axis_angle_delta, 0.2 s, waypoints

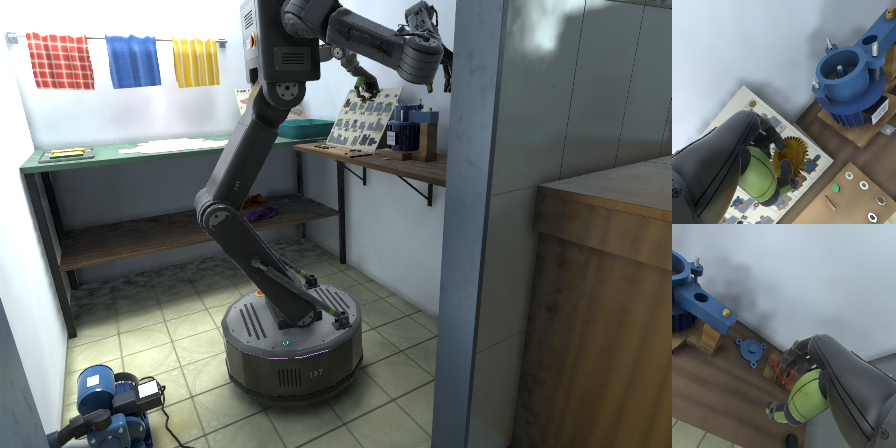R 473 -183 1019, 0 0 -100, 99 14 0, 56, tips 15 11 124, 21 82 126, 4 83 126, -13 83 122, -28 85 109. L 449 271 978, -1 1 -100, -99 13 1, 6, tips 17 -32 107, 18 -60 108, 6 -45 62, -10 -43 56, -22 -41 51. Base. Camera -329 -1296 1027, 35 88 -32, 93 -38 -3

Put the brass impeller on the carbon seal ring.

right position: 0.0 0.0 0.0; rotation: 1.00 -0.08 0.05 0.1; gripper: 5.6; thumb: 0.0 0.0 0.0; index: 0.0 0.0 0.0; middle: 0.0 0.0 0.0; ring: 0.0 0.0 0.0; little: 0.0 0.1 0.1
left position: 2.4 -5.6 2.5; rotation: -0.02 0.05 -1.00 1.5; gripper: 0.0; thumb: 0.0 -1.0 -0.5; index: 0.2 1.3 -0.7; middle: 0.0 0.0 0.0; ring: 0.0 0.0 0.0; little: 0.0 0.0 0.0
base: 0.0 0.0 0.0
